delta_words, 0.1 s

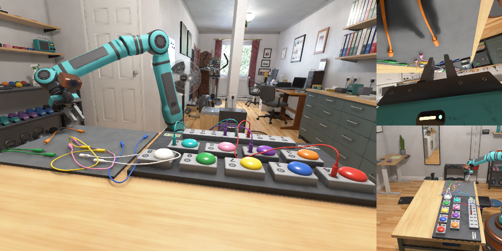R -472 217 762, 65 69 -31, 43 0 90, 25. Base. Camera 289, 1 29 96, 100 -3 0

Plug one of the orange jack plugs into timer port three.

R right 3 down 33 near 2 ccw 1 B500500500
